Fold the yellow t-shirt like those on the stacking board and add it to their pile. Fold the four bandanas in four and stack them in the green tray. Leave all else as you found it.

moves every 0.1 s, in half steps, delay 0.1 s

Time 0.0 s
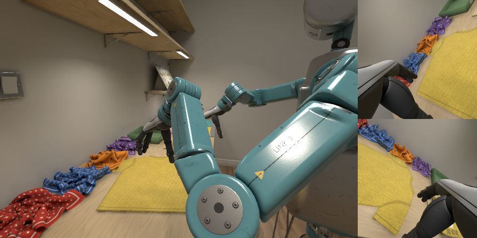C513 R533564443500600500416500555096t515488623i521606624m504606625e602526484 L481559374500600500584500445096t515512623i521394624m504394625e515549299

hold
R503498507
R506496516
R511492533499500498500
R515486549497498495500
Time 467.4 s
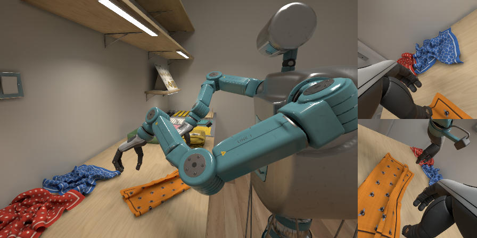C513 R500586439498600499409498458045t515517625i521577625m504577625e550504509 L452585401498600500598502518044t515483624i521424625m504424625e513556344

R495514503500462500500e505502505 L496512507500472500500
R497514503500462500500e500496500 L497512503500472500500
R497518503500464500500e490490489 L499516504500472500500
R498530501500470502500e486504489 L500534502500478500500
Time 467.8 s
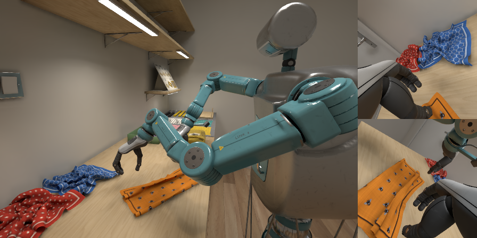C513 R499588440499600498424498435045t515517625i521577625m504577625e551504510 L451588402498600499593502538044t515483624i521424625m504424625e514555351

R496544501500478502500e487524493 L498546501500484500500
R500558500500488500500e494554501 L500558500500490500500e508506508
R500562500e501570506 L500560500e502502499
R501552502 L500550500e501504496
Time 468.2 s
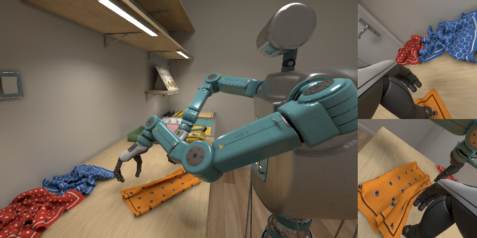C513 R498597440499600497436497424045t515517625i521577625m504577625e548508508 L451597403498600499587502549044t515483624i521424625m504424625e516556356

R500534500 L500534500
R500516500 L502518500
hold
L500500500
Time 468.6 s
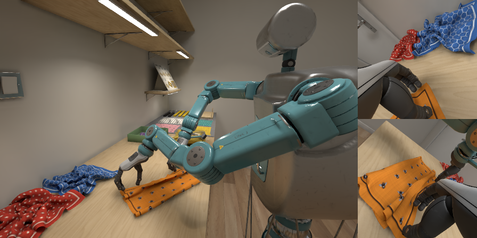C513 R498605440499600498436497423045t515517625i521577625m504577625e548517509 L451605403498600499587502550044t515483624i521424625m504424625e516557355

hold
hold
R500506500 L502506500
R500512500 L502510500
R500514500 L504514501498502500500
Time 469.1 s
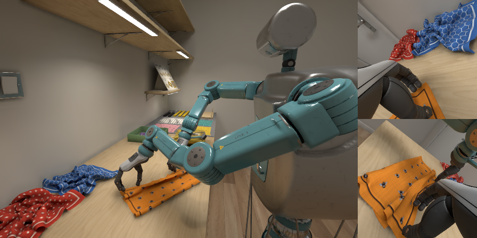C513 R498606440499600498436497424045t515517625i521577625m504577625e549517509 L451606403498600499587502550044t515483624i521424625m504424625e516557355

R500514500502500500500 L504514501
hold
hold
L500500500
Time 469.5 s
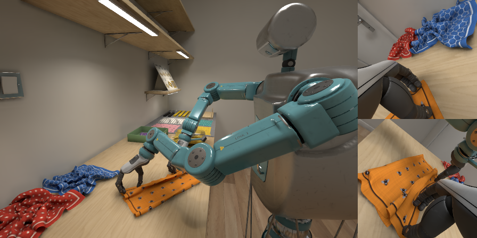C513 R498608440498600499436498424045t515517625i521577625m504577625e548519508 L452608403498600498587502549044t515483624i521424625m504424625e517558356

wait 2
R500502500 L500502500
R500506500 L500504500
R500510500 L500506500
R500512500 L500508500
L500510500
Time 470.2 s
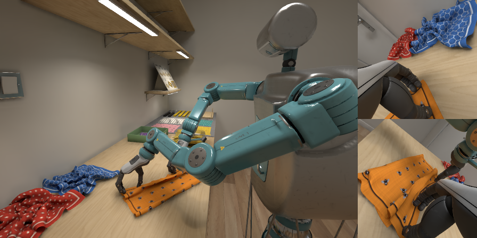C513 R498608440498600499436498424045t515516624i521577625m504577625e548520508 L452608403498600499587502549044t515483624i521424625m504424625e517558356

R500510502
Rt500504500i500499500 Lt501498500i500501500
R498508500t501510499i500495500m500497500 L502510499t501494500i500504500m500502500
Rt501519497i500489499m500495499 L504510501t502487498i500508499m500504499
R497508497t502528493i500483496m500491498 Lt502478495i500514497m500508498
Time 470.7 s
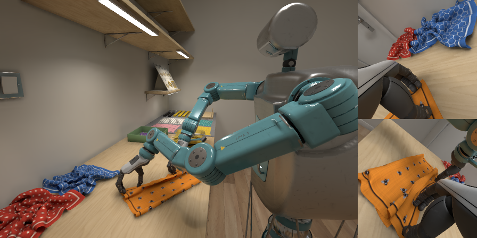C513 R498608440499600499435498424045t515517624i521576625m504577625e548519508 L452608403499600499587502549043t514482624i521424625m504424625e517558356

R495508497t502526493i500483496m500490498 L502510499t503472492i499517496m500510498
R495506497t501514496i500489497m500492499 L502508499t502480494
R497506497t500503500i500495500 L504506499t501488497m500506500
R499506498t499497502i500499501m500497501 Lt500501502i500501501
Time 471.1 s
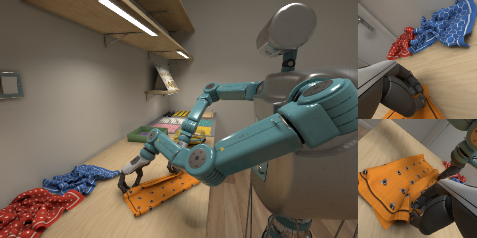C513 R497609439498600499436498423004t517544619i521559622m504566623e547520507 L452609403498600499587502549003t517456618i520442622m504435623e518559356

R499506498t500496502i500501501m500499501 L505506503t499505503i501499501
R497508497t500492503i500505502m500501502 L505508503t499507503i501498501m500501501
R497508497t499489504i500507503m500503502 L505510503i500498501m500500501
R499510498t499488504i500508503 L506510501t499508503i500496502m500499502
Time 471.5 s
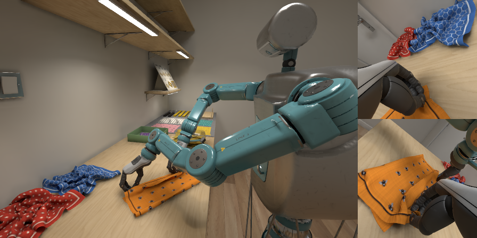C513 R497609438498600498436497423005t516540621i521558623m504562623e547521507 L453609404498600498587503549004t516458620i521442622m504438623e518559356

R499510498t499494502i500505501 Lt499508503i500493503m500496502
R500512500t500500501i500501500m500499500 L506512501t500503502i500496502m500498501
R498512500t500506499i500496499m500497499 L506514501t500496499i500501500m500501500
R498512500t501512496i500491497m500495498 L506514501t501489497i500506498m500504499
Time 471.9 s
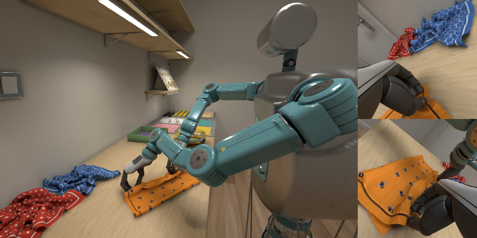C513 R496608438498600498436497424013t515535623i521563624m504565625e546521506 L454608404497600498587503549010t516462622i521440624m504436624e518559356

R499512498t502515494i500490497m500495498 L506512501
R498510500t501510496m500496499
Rt501506498i500496499m500499500 Lt500498499i500502500
Rt501505499i499497500m500500501 Lt500500501i500500501m500500501
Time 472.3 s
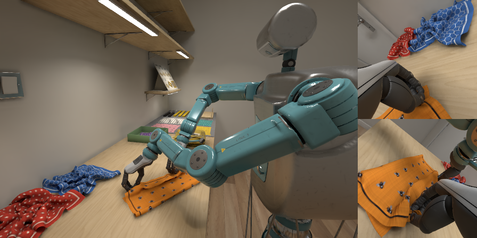C513 R496609437498600498436497423000t516543621i521557623m504559623e546521506 L454609404497600498587503549000t516454620i521444622m504440623e518560356

Rt501503499i499498500 Lt499514504i501494503m500498503
Rt501502500 Lt499509504
R498508500t501504499 L504512501t499503503i500499502m500502502
R497510497 L506512501t500501502i500501501m500503501
R495510497i500497500m500499501 L508514502t500499501i500502501m500504500
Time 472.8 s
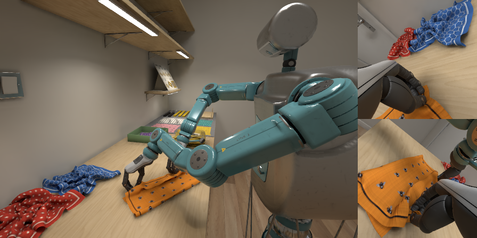C513 R496609437498600498436497423000t515542621i520557623m504559623e546521506 L455608405497600498587503549004t515459623i521442625m504440625e518560356

R495510497 L510514502t500498501i500504500m500505500
R497510497m500499500 Li500504500m500505500
Rt501506498i500497499 L504512501t500497501i500505500m500505500
Lt500497500i500505500m500505500
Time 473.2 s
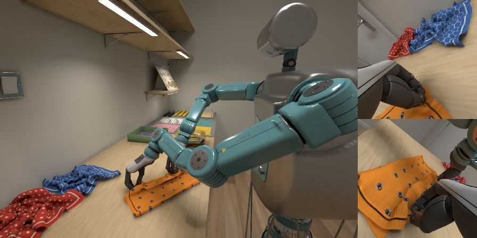C513 R495609436498600498436497423000t515542622i521556624m504557624e545521505 L456608405497600498587503549000t515456624i521444625m504445625e519560356

L502514500500500498500i500500499m500505500
Lm500505500
L502514499t500498499i500505499m500501499
Lt501493497i499509498m500502498
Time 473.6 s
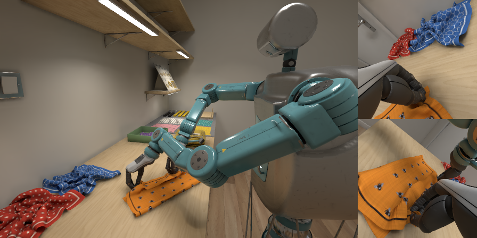C513 R495609436498600498436497424000t515542622i521556623m504557623e545521505 L456608405497600499587503549000t515455625i521444626m504450626e519560356

Lt501488495i499513496m500503497
hold
hold
hold
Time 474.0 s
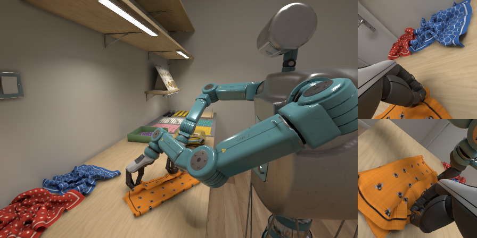C513 R495609436498600498436497424000t515542622i521556623m504557623e545521505 L456608405497600499587503549000t514454624i522447626m504450624e519560356

hold
R501506502 L502508499
R501500502 L500502498e495494497
R503492503 L499494498e489488493
R503482503 L497484495m501503499e487486493
R503476503m500499500 L497476497e489488493
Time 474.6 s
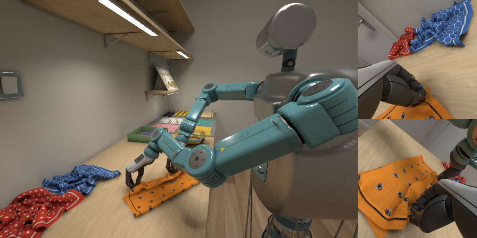C513 R495608436498600499436498424000t515542622i521556624m504558624e545520505 L456607405498600499587503549000t514454624i522448626m504450624e518559355

R503474503 L497474497
R505476503 L497476497
R503476503 L497476495m500504498
R503482503i500496499 L497482497t502492497i499508497m500503499
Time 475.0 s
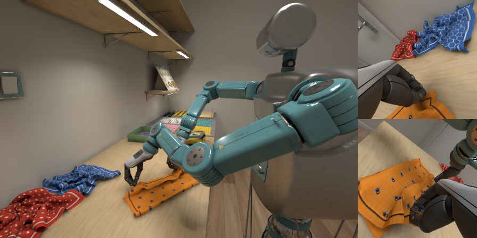C513 R496602437498600498436498424000t515542622i521556624m504557624e546517507 L455602404498600499587503549000t514454624i522448626m505450625e516557354

R501488502 L496488499
R502494500 L498494500t502495498i499506498m500502499
Lt501500499i499502499m499500500
Lt500500499
